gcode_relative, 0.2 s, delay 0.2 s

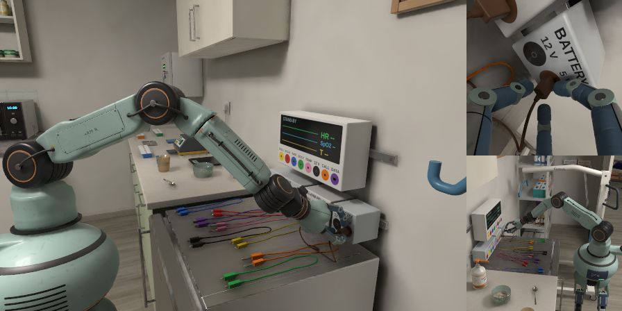R -336 -744 83, -1 -83 -55, -86 -27 42, 28, tips 0 -23 147, 18 11 146, -19 11 146. Base. Camera -912 -194 483, 90 -37 -24, -38 -93 0

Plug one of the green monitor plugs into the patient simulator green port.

G91 G1 X0.6 Y3.9 Z8.3 A0.0 B0.0 C0.0 S30.3
